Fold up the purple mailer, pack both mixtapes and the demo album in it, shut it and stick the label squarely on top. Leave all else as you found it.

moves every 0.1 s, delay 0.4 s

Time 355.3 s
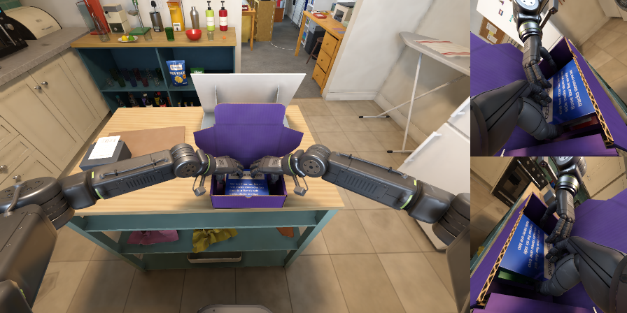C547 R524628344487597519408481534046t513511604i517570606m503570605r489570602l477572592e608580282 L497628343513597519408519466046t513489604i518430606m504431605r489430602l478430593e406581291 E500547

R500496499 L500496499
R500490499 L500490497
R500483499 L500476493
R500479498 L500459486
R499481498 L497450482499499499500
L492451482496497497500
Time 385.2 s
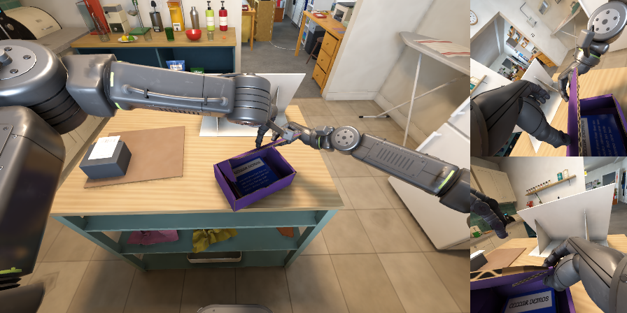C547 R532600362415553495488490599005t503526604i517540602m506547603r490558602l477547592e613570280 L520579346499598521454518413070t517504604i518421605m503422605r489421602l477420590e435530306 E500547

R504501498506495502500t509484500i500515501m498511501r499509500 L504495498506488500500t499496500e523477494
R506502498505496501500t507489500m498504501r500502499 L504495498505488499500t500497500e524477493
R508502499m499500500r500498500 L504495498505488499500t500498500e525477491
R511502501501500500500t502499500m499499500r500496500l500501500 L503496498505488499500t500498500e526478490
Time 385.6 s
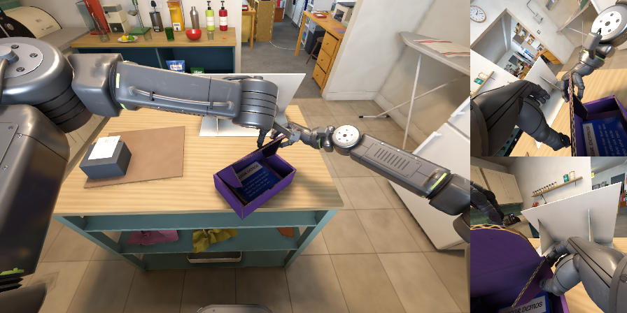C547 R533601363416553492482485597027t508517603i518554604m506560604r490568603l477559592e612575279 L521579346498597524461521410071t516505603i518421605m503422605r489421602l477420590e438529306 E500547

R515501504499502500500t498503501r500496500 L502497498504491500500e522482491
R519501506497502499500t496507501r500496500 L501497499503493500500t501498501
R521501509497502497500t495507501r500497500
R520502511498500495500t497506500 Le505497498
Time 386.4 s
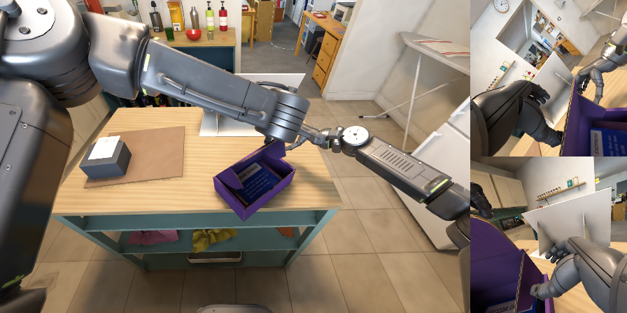C547 R540603365415553491479481596051t514506604i518569605m503570605r489571602l477572592e611579278 L523576346492594532483530406064t512498604i518421605m503422605r489421602l477420590e451516301 E500547

R507510512509483485500 Lt502502500
R507510512509483485500 Lt501503500
R506510511509483485500
R504510511509482484500
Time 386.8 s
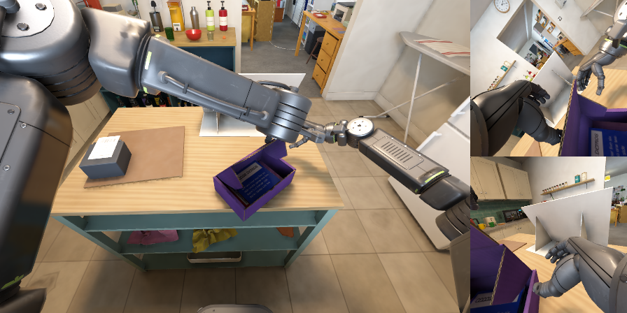C547 R546605369423562486468481593048t513509604i518569605m503570605r489570602l477572592e608578283 L523576346492594532483530406062t513496604i518421605m503422605r489421602l477420590e451515301 E500547

R498510509509482484500 Lt501503500
R491511508509482484500
R483511506510483484500 Lt501503500
R479511506510483484500 Lt500503500
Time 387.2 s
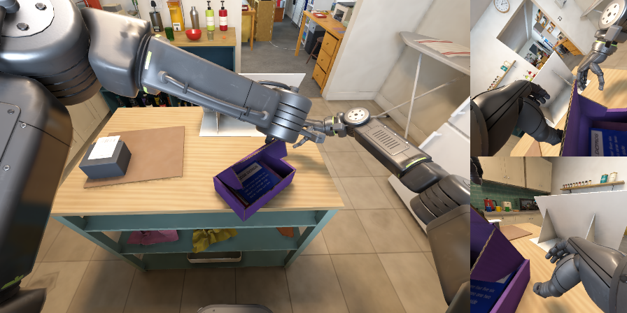C547 R549609373438575479447479582048t513509604i518569605m503570605r489570602l477572592e600577291 L523576346492594532483530406063t513497604i518421605m503422605r489421602l477420590e451515301 E500547

R476512505510482484500
R475513504509483485500 Lt500503500
R473514500508484486500
R473516496507487488500
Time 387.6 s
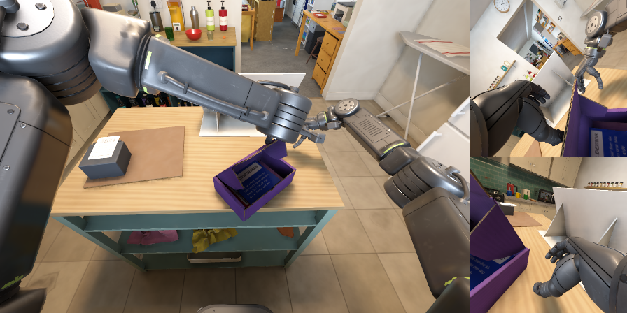C547 R548614376457587476428482567048t513509604i518569605m503570605r489570602l477572592e589574299 L523576346492594532483530406064t513498604i518421605m503422605r489421602l477420590e451515300 E500547

R475515493506490491500e488501504
R479513491504493494500 Lt500502500
R487508492
R493504495
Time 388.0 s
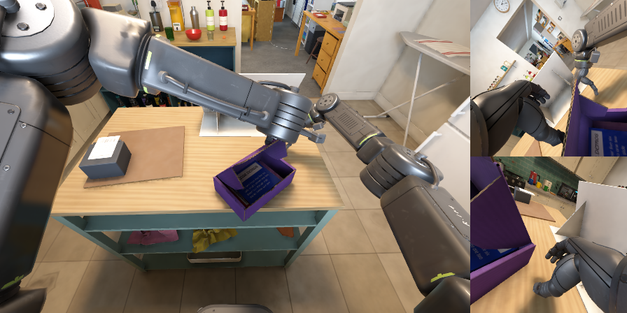C547 R541619378476595479414489549048t513509604i518569605m503570605r489570602l477572592e578571304 L523576346492594532483530406065t513499604i518421605m503422605r489421602l477420590e452515300 E500547

hold
hold
hold
Lt500502500
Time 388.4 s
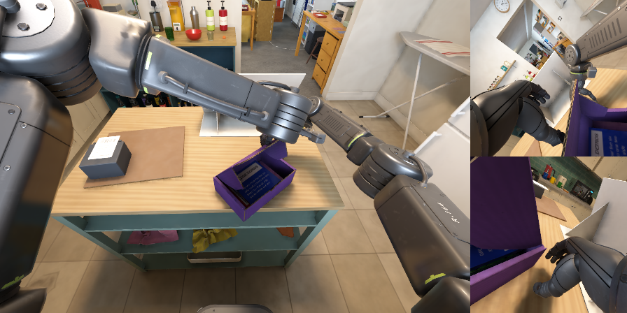C547 R534624377487598483409495540048t513509604i518569605m503570605r489570602l477572592e576572305 L523576346492594532483530406066t513500605i518421605m503422605r489421602l477420590e452515300 E500547

hold
R499498497
R499498495 L500500499t501502500
hold
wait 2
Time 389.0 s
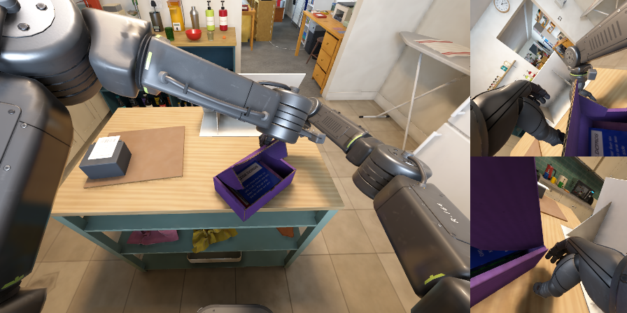C547 R534624376487598483409495540048t513509604i518569605m503570605r489570602l477572592e576572305 L523576346492594532483530406066t512500605i518421605m503422605r489421602l477420590e452515300 E500547

hold
R496499497500498500500 L499500498t501501499
R493499495500496500500 L500500498498500501500e504496498
R488498492500493500500 L500502497496500502500t502501499e505497498
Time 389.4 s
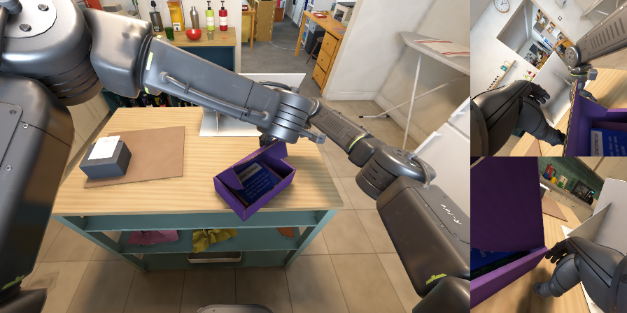C547 R534624376487598483409495540048t513509604i518569605m503570605r489570602l477572592e577572304 L523576346492594532483530406067t512501605i518421605m503422605r489421602l477420590e452515301 E500547

R486498489500491500500 L501503497494500502500t502501500
R491499487 L502502496493500502500
R499499486499497500500 L502500497495502501500t501501500
R508499486498502500500 L502497498498504501500
R514499487497505501500 L502494500501506500500
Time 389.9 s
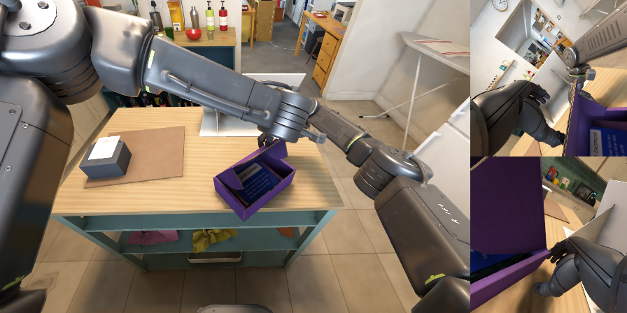C547 R532624375487598482407495537048t513509604i518569605m503570605r489570602l477572592e576573305 L523577346491595530483528406066t512500604i518421605m503422605r489421602l477420590e453514300 E500547

R517499487497507501500 L502492501503507500500
R518499488497508502500 L502491501503508499500
R517499487497508502500 L502491501504508499500
R517499487496508502500 L503490501504508498500
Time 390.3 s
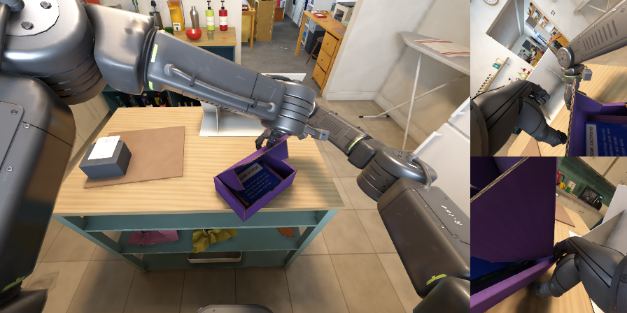C547 R531624371488597481405495532048t513509604i518569605m503570605r489570602l477572592e579573303 L524577345489596525480522404066t513500604i518421605m503422605r489421602l477420590e453514300 E500547

R517499486497508502500 L504490501504508498500t501500500
R516500485497508502500 L504490500504508498500
R516500484497508502500e522499486 L504489500503508497500e494497498
R515499484496508501500 L505489499503508497500
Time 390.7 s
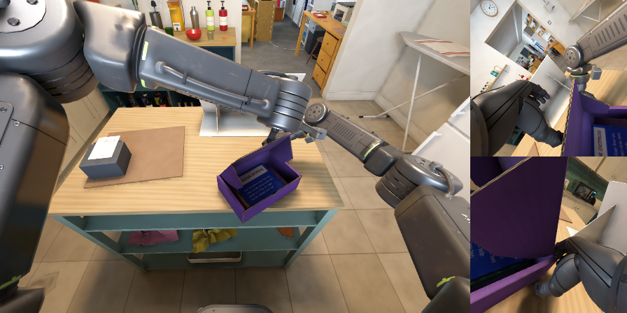C547 R537624367485597479409495540048t513509604i518570605m503570605r489570602l477572592e588574299 L525575346492596528472525407067t513501604i518421605m503422605r489421602l477420590e451514300 E500547

R514499484496508501500 L505488499503508497500t500499500
R513499483497508502500 L505488499503508497500t499499500
R510500486498507502500i499499500 L504489499503506497500
R507499488498505502500 L503492499502505498500
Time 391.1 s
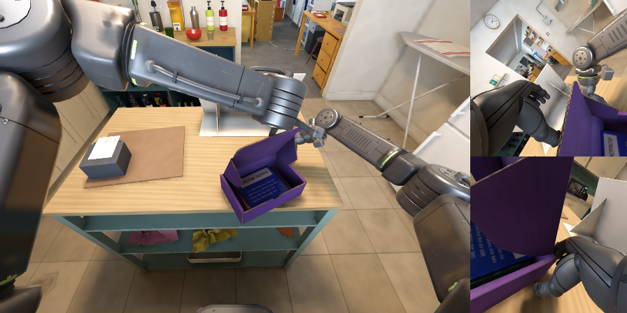C547 R542624364481596477412494548048t513509604i518570605m503570605r489570602l477572592e596575294 L527572347496594533465529411067t513501604i518421605m503422605r489421602l477420590e448513300 E500547

R503499493
hold
hold
Ri501498500
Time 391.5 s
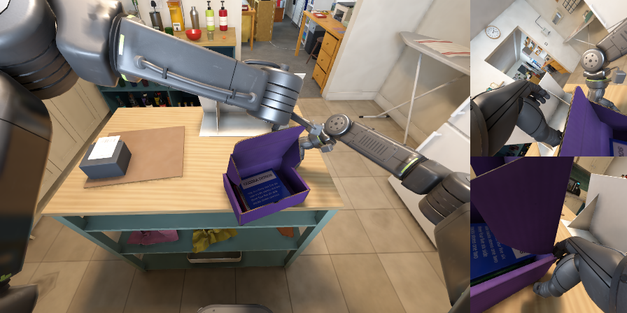C547 R547624358477594476418495557048t513509604i518570605m503570605r489570602l477572592e603574289 L529568347503593536458534416066t513500604i518421605m503422605r489421602l477420590e446512299 E500547

L499499499
hold
hold
R502499501 L497497500
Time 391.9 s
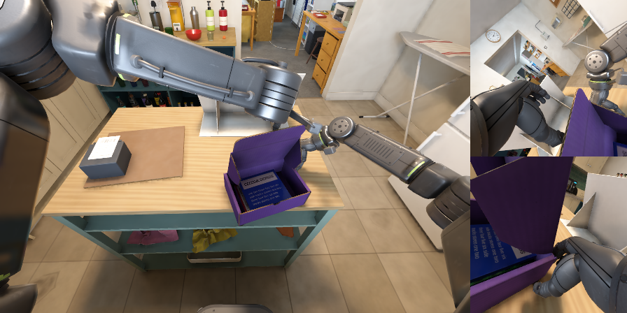C547 R548624357475594475419494559048t513509604i517570605m503570605r489570602l477572592e605574287 L530567347504593537456535417066t513500604i518421605m503422605r489421602l477420590e445512299 E500547

R505499505 L496493502
R510499511 L493486505
R514499518 L490480507
R512499523501502500500i500501500 L488477504501502501500
R508499524501504501500 L486477497501505503500
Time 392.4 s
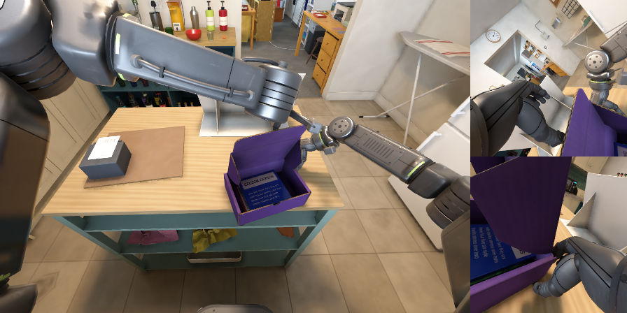C547 R548624357475594475419494559048t513509604i518570605m503570605r489570602l477572592e605574287 L530567347504593537456535417066t513500604i518421605m503422605r489421602l477420590e445512299 E500547

R502499518 L487481481502510506500e482486488
R499499511501503500500 L487486467503515509500e479484485
L489495457503519511500e480485485
R499499501 L492505454504521512500
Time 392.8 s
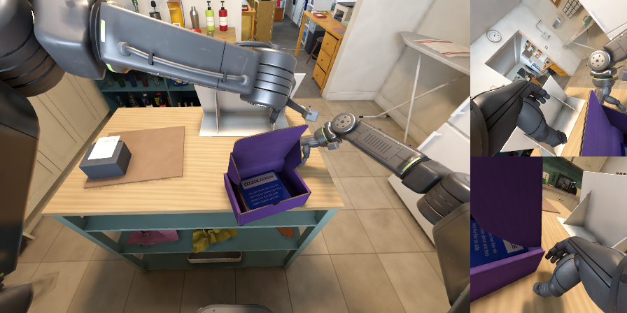C547 R551624361475594475419494559047t513509604i518569605m503570605r489570602l477572592e601575290 L528563349504593537456535417066t513500604i518421605m503422605r489421602l477420590e442511298 E500547

L496520456503521512500
L500535459503521513500
L503546462503521513500
L504551462503521513500e510512512
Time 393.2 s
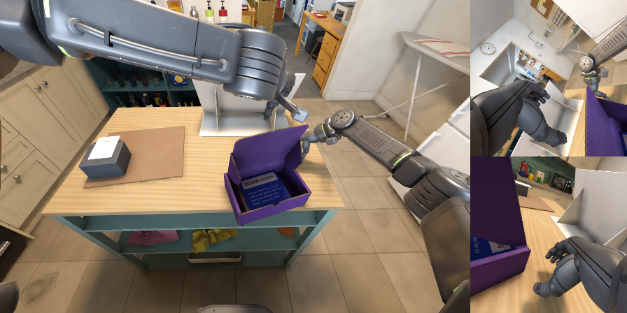C547 R553624367474593476421493562048t513509604i518569605m503570605r489570602l477572592e598575293 L524556342502592539441533426066t513500604i518421605m503422605r489421602l477420590e436506293 E500547

L504551462503521512500e514513512
L504551462503522512500
L504551462503522512500
L504551463503521513500
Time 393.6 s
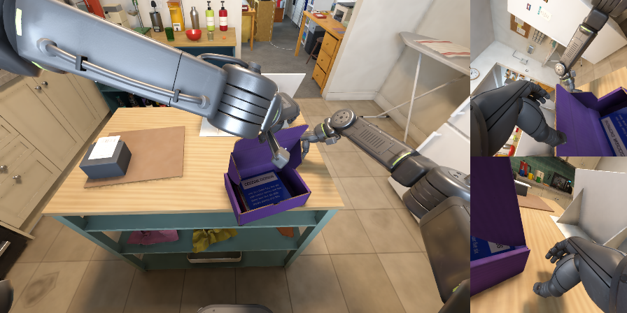C547 R553624368474594477422493562048t513509604i518569605m503570605r489570602l477572592e598575293 L523566328499590543421526444066t513500604i518421605m503422605r489421602l477420590e434506293 E500547

L504551463504521513500e528519514
L504550465504521513500e529521513
L504547470504522512500e523528515
L504544477503521512500e515537517
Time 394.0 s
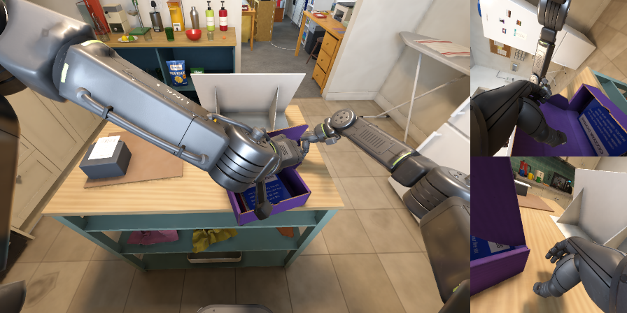C547 R553624368474594477422493562048t513509604i518569605m503570605r489570602l477572592e598575293 L525583316497588547407515466066t513500604i518421605m503422605r489421602l477420590e439511298 E500547

L503542483503521512500e509542517
L503541487503520512500e505543516
L502540491503518511500e504546513
L501540495503515509500e498549512
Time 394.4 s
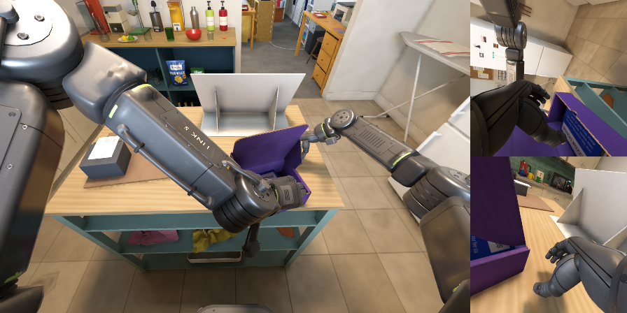C547 R553624368474594477422493562048t513509604i518569605m503570605r489570602l477572592e598575293 L527600305496585552400501491066t513500604i518421605m503422605r489421602l477420590e448518302 E500547

L499538500502510505500e493551509
L496535506e485547507
L493526514e481540503
L490517519e476530501
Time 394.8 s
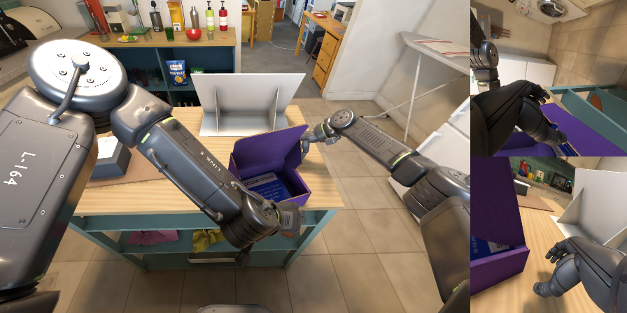C547 R553624368474594477422493562048t513509604i518569605m503570605r489570602l477572592e598575293 L528614301497583556402487514066t513500604i518421605m503422605r489421602l477420590e451532308 E500547

L488508522500500500500e473521499
L486503522e472514498
L484500522e470511497
Re498499502 L484500522e474506496
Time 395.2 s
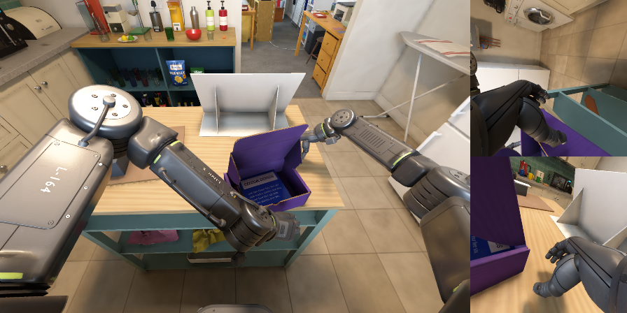C547 R553624368474594477422493562048t513509604i518569605m503570605r489570602l477572592e598575293 L528625303498582558404483522066t513500604i518421605m503422605r489421602l477420590e447548310 E500547

L484499522
L486499522t499501500
L489500522
L492499522t498502500
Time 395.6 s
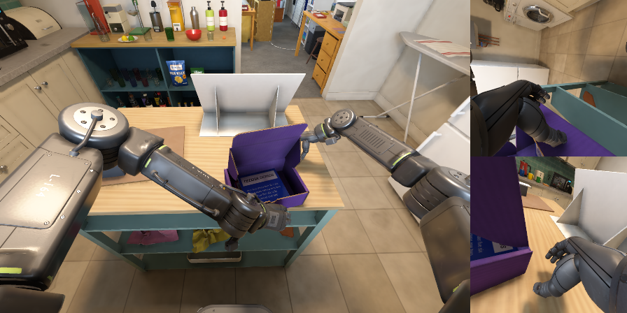C547 R553624368474594477422493562048t513509604i518569605m503570605r489570602l477572592e598575293 L524628310498582557404482522065t513499604i518421605m503422605r489421602l477420590e438554310 E500547

L494499516
L496498509
L497497500
L498497495
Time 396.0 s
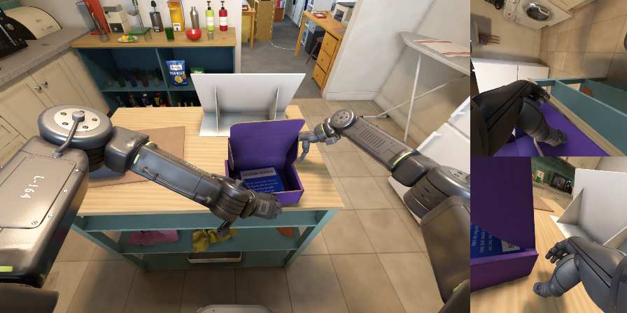C547 R553624368474594477422493562048t513509604i518569605m503570605r489570602l477572592e598575293 L519628318498582557404483522065t514499604i518421605m503422605r489421602l477420590e432553309 E500547

hold
hold
Lt501499500
hold
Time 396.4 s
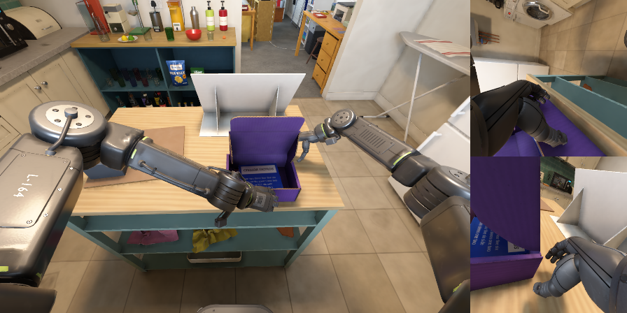C547 R553624368474594477422493562048t513509604i518569605m503570605r489570602l477572592e598574293 L518627322498582557404483522066t513501604i518421605m503422605r489421602l477420590e431552308 E500547

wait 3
R499499499
hold
hold
R496499497 L500493498500498499500
R494499495 L500485498499495497500
R490499490 L500469497498490494500
R488499487 L500456496497486490500
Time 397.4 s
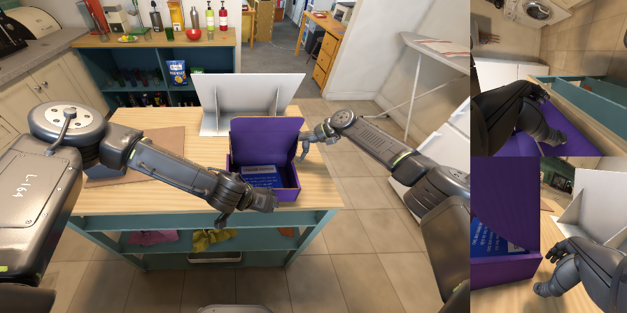C547 R553624368474594477422493562048t513509604i518569605m503570605r489570602l477572592e598574293 L518627321498582558404482522066t513500604i518421605m503422605r489421602l477420590e431552308 E500547

R488499486500499500500 L501450498497482488500e485487496
R491499488 L503451500497480487500
R495499492 L506455504497479487500
L508459505496479487500
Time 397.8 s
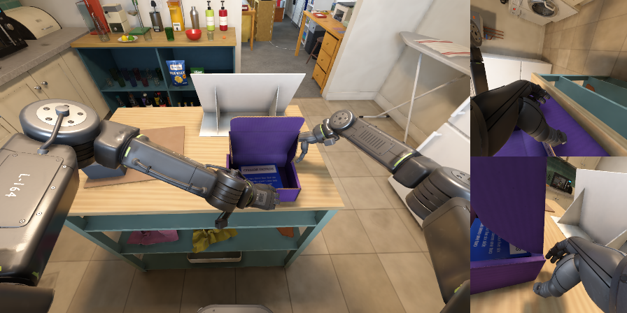C547 R551624366474594477422493562048t513509604i518569605m503570605r489570602l477572592e599575293 L518621320498583556402487516066t513500604i518421605m503422605r489421602l477420590e430551308 E500547

R499499498 L508460507496479487500
L508461507496479487500
L508461506497480486500e504495501
L508461505497480486500e508492501
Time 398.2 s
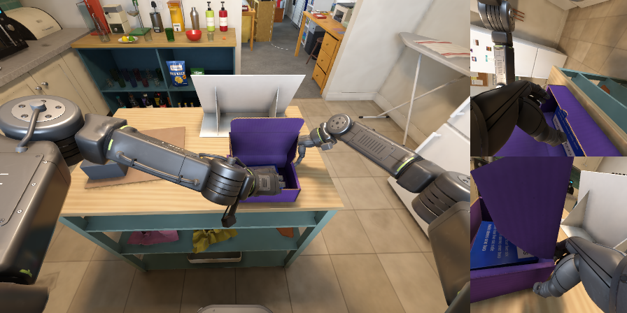C547 R548625363474594477421493561048t513509604i518570605m503570605r489570602l477572592e601575291 L519606321498585552400501493066t513500604i518421605m503422605r489421602l477420590e426548307 E500547

L508460506497480486500
L507460506497479487500
L507460507497479487500e514479500
L508461508497479487500e516467498
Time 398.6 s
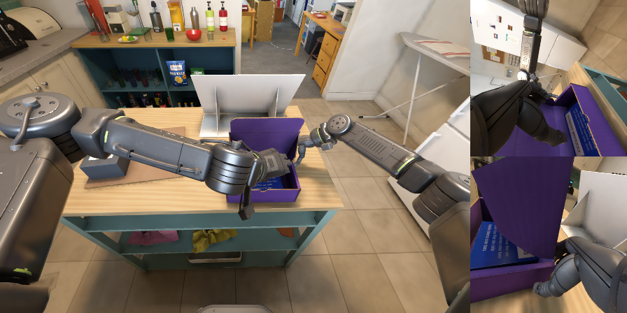C547 R548625363474594477421493561048t513509604i518570605m503570605r489570602l477572592e601575290 L522593323499588548406515469066t513500604i518421605m503422605r489421602l477420590e427547307 E500547

L510459517497480487500e517453493
L513458526497481488500e519455492
L516455537497481488500e520465493
L517455544497482488500e522480497
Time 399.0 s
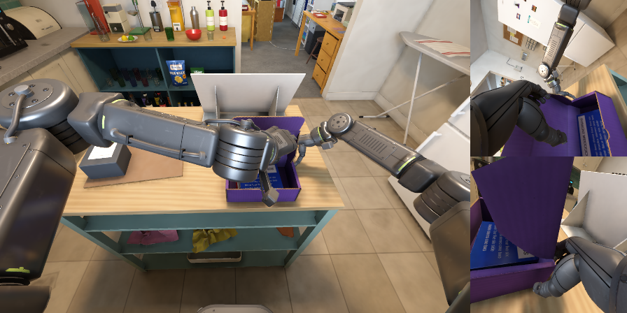C547 R548624363474594477421493561048t513509604i518570605m503570605r489570602l477572592e601575290 L525581325501590544417526450066t513500604i518421605m503422605r489421602l477420590e430542307 E500547

L515462549498485490500e521492500
L511472552499489492500e518500502
L506487552e515508504
L502500548500497498500e511513505
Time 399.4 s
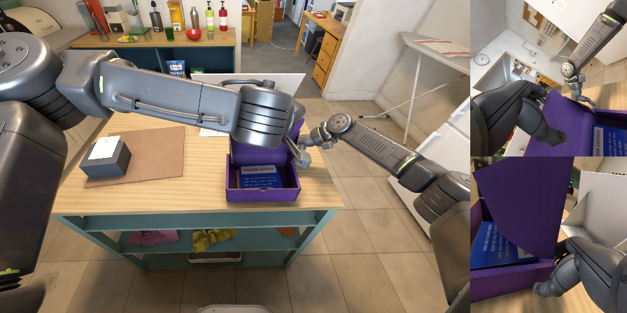C547 R548624363474594477421493561048t513509604i518570605m503570605r489570602l477572592e601575291 L530566335504591541438535430066t513500604i518421605m503422605r489421602l477420590e436528306 E500547

L499514534e506517506
L498523517e501516505
L498525496500500499500
L498523480499501498500
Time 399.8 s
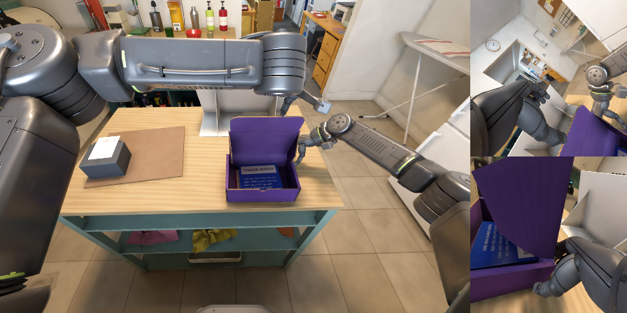C547 R548624363474594477421493561048t513509604i518570605m503570605r489570602l477572592e601575290 L534557352507592539450537422066t513500604i518421605m503422605r489421602l477420590e443526305 E500547

L498520469497501498500
L498519465496501498500
L498520464495501497500
L498523465495500496500t500501500e494510502
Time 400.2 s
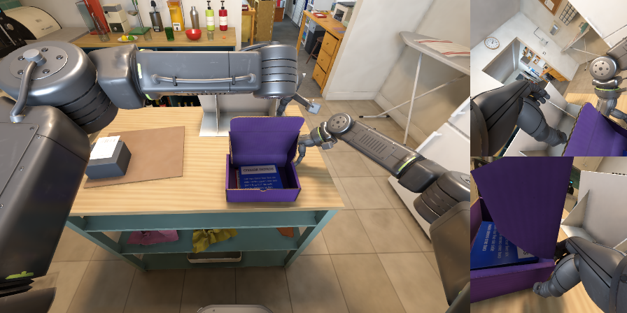C547 R548624363474594477421493561048t513509604i518570605m503570605r489570602l477572592e601575290 L534564357507592539451537421066t513500604i518421605m503422605r489421602l477420590e444530307 E500547

L497525466495499496500
L497527468494499495500
L497529470494499495500t500502500
L497531473493499494500
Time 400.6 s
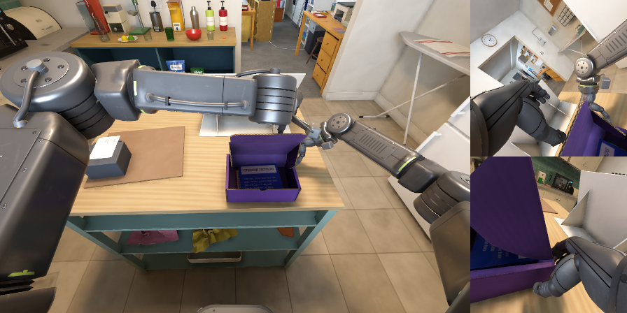C547 R548624363474594477421493561048t513509604i518570605m503570605r489570602l477572592e601575290 L534571346511593535451536420065t513499604i518421605m503422605r489421602l477420590e442533308 E500547

L497532475493500493500t500503500
L497530478494500493500e494523502
L497523484495500495500t500503500
L498515489497500497500
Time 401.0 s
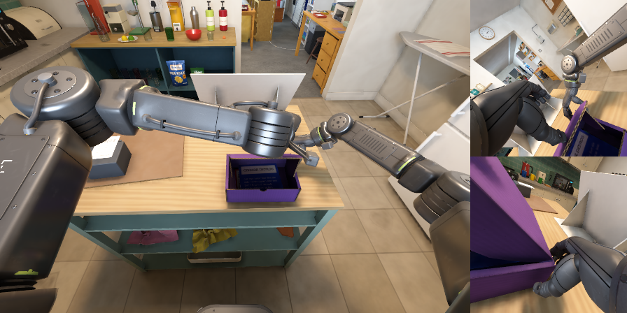C547 R548624363474594477421493561048t513509604i518570605m503570605r489570602l477572592e601575290 L533580336516594530454533418064t512499605i518421605m503422605r489421602l477420590e440538309 E500547

Lt501503500
hold
hold
Lt501502499
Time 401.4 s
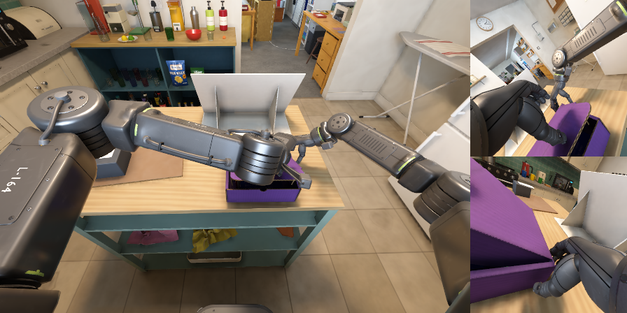C547 R548624363474594477421493561048t513509604i518570605m503570605r489570602l477572592e601575290 L533589329522595523456531416066t512500605i518421605m503422605r489421602l477420590e438546309 E500547

hold
Lt501501499
L499501498
L499504497499499499500
L499511495498499497500
R499499498500499500500 L499520492496499495500t501500500
L498528490494498494500
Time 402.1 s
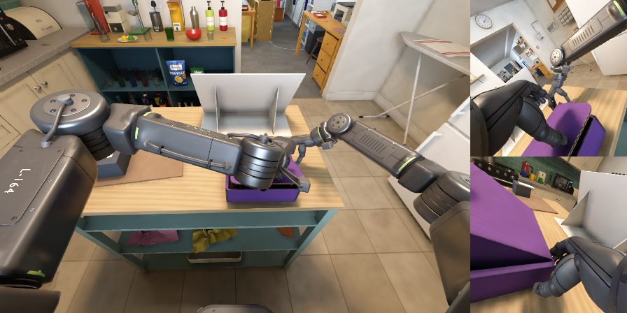C547 R548624363474594477421493561048t513509604i518570605m503570605r489570602l477572592e601575290 L533591328523595522457531415067t513501604i518421605m503422605r489421602l477420590e438547309 E500547

R498499498 L498532489494498494500e496527499
R498499498500499500500 L498533489493498493500e494527498
L498534491493498492500t500500501
L497534493495499492500
